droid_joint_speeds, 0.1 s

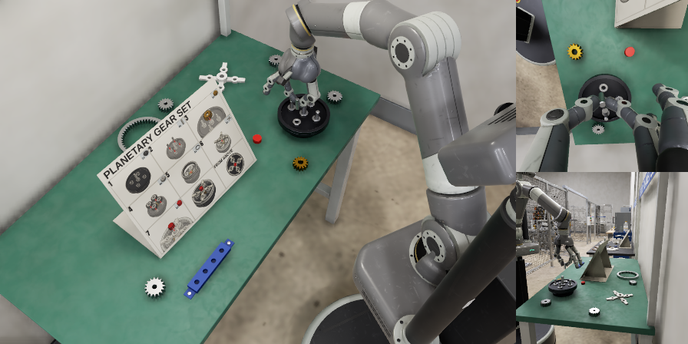R joints 1 35 7 86 -24 70 -37, 666 47 169, -1 1 -100, 90 43 -1, 7, tips 0 -16 176, 30 94 176, 0 15 178, -30 95 176. Torso joints 797. Base. Camera -195 558 1199, 53 -23 -82, -41 -91 -1

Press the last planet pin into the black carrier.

[0.03, 0.25, -0.02, 0.05, 0.08, -0.36, 0.09, 1.00, 0.000, 0.000, 0.000, 0.000, 0.000, 0.000, 0.000, 0.000, 0.000, 0.000, 0.000, 0.000, 0.000, 0.000, 0.000, 0.00]
